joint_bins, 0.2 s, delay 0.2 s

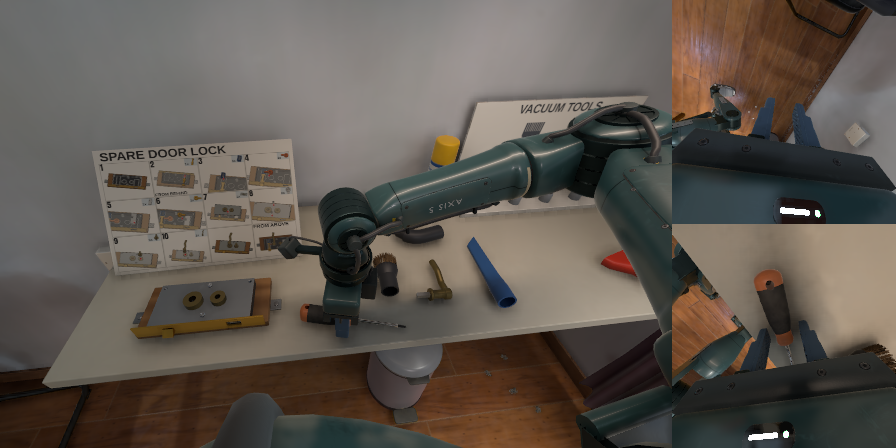R joints 94 34 -105 120 -94 77 18, 354 -96 14, 0 0 -100, 93 -37 0, 41. L joints 96 90 -89 90 90 -97 95, 371 558 112, 0 1 -100, 100 7 0, 26. Torso joints 251. Base. Head -14 41. Camera 111 -21 441, 73 -19 -66, -25 -97 0

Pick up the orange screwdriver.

128 128 128 128 128 128 128 2 128 128 128 128 128 128 128 61 128 128 128 128 128 128
